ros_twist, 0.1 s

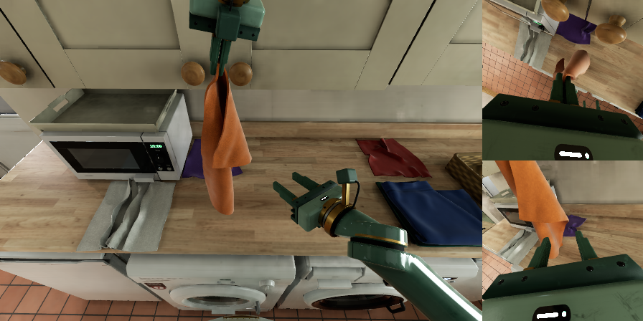R 394 -110 1226, 82 49 -30, 51 -86 -1, 49. L 504 48 1450, 20 24 -95, 18 -96 -21, 3. Base. Head 0 46. Camera 97 0 1605, 70 0 -72, 0 -100 0

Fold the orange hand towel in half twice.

right_twist: {linear: {x: 0.000, y: 0.000, z: 0.000}, angular: {x: 0.00, y: 0.00, z: 0.00}}
right_gripper: {position: 0.049}
left_twist: {linear: {x: 0.000, y: 0.005, z: -0.002}, angular: {x: -0.01, y: 0.01, z: 0.25}}
left_gripper: {position: 0.000}
cmd_vel: {linear: {x: 0.000, y: 0.000}, angular: {z: 0.00}}
head: {pan: 0.00, tilt: 0.00}
